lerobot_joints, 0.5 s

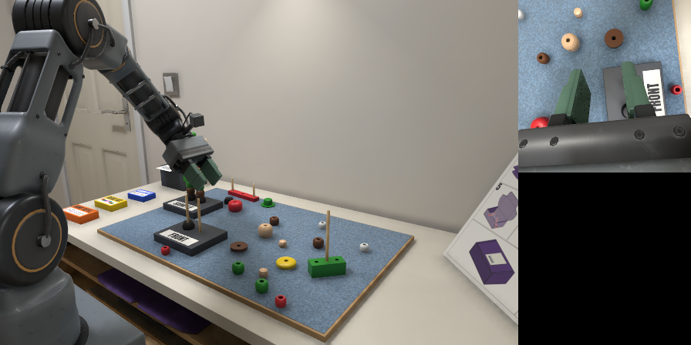R joints -27 26 101 -42 80 -47, 474 70 152, 2 -72 -69, -100 -3 0, 37. Torso joints 424. Base. Camera -64 -521 382, 75 61 -26, 63 -78 -2
{"j1.pos": -26.6, "j2.pos": 25.7, "j3.pos": 101.2, "j4.pos": -41.9, "j5.pos": 80.2, "j6.pos": -47.4, "grip.pos": 40, "t1.pos": 423.7, "forward.pos": 0.0, "left.pos": 0.0, "turn_left.pos": 0.0}

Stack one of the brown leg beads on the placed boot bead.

{"j1.pos": -15.3, "j2.pos": 35.3, "j3.pos": 90.1, "j4.pos": -45.2, "j5.pos": 71.8, "j6.pos": -57.6, "grip.pos": 43, "t1.pos": 423.7, "forward.pos": 0.0, "left.pos": 0.0, "turn_left.pos": 0.0}
